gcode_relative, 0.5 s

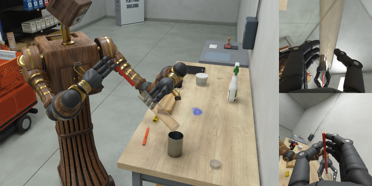R 595 57 484, -31 86 41, 80 1 60, 2, tips 0 -13 144, 23 8 146, 0 7 147, -23 7 146. L 714 199 312, 36 -86 -36, 78 7 62, 39, tips 0 33 145, 23 -24 146, 0 -24 147, -23 -24 147. Camera 1624 -320 883, -80 40 -45, 45 89 -1

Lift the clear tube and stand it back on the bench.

T1 G91 G1 X17.1 Y17.9 Z-24.6 A0.5 B-1.3 C-0.5 S0.0
T2 G91 G1 X0.0 Y0.0 Z0.0 A0.0 B0.0 C0.0 S24.4
